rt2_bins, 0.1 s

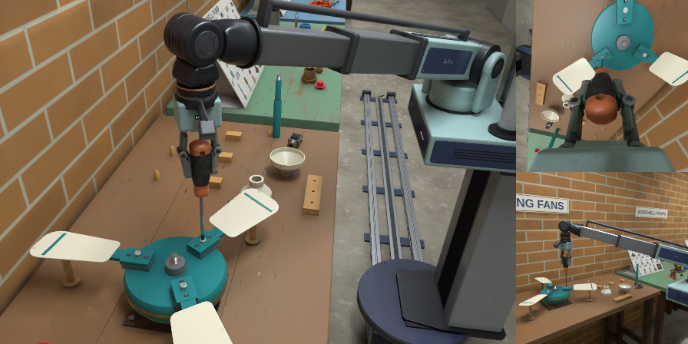R 641 627 1152, 0 0 -100, 90 44 0, 34. Base. Camera 448 1321 1601, 11 -83 -54, -99 -14 2

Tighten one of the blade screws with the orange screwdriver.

0 129 128 128 128 128 86 188 128 128 128
